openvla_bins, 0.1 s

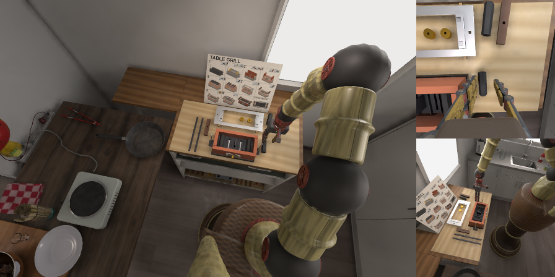R 339 3 1050, 1 40 91, 98 16 -8, 41. Base. Camera 1045, 0 -41 -91

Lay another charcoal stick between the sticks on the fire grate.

126 129 129 128 128 128 80 128 128 128
